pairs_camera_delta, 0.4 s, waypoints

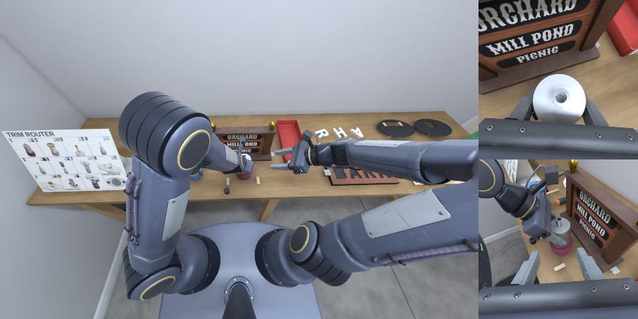R 143 1 614, -73 10 68, 37 -78 51, 60. L 23 17 739, 21 3 98, 93 31 -21, 65. Base. Head -3 56. Camera 729, 0 -55 -83

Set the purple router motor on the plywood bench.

R: position x=+0 y=+0 z=+0 rotation rx=+0.0 ry=+0.1 rz=+0.0 | L: position x=-1 y=+5 z=+4 rotation rx=+0.1 ry=+0.1 rz=+0.0 grip=-10 | base forward=+0 left=+0 turn_left=+0.0
